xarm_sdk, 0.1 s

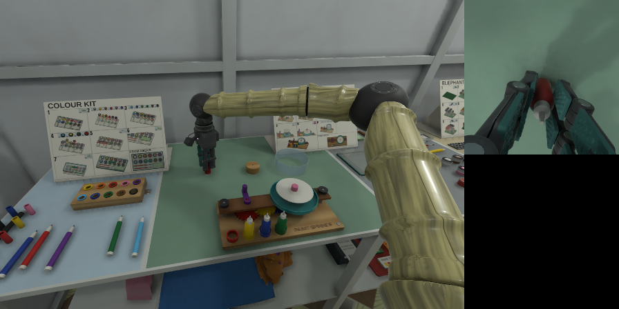R 791 -61 848, 0 0 -100, 95 30 0, 21. Base. Camera 137 -19 1304, 82 -18 -54, -21 -98 0
arm.set_servo_cartesian([791.2, -61.4, 848.2, 179.8, -0.2, 107.7])
arm.set_gripper_position(162)
base.move(0.0, 0.0, 0.0)

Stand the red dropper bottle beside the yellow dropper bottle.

arm.set_servo_cartesian([786.4, -61.6, 859.9, 179.8, -0.1, 107.7])
arm.set_gripper_position(0)
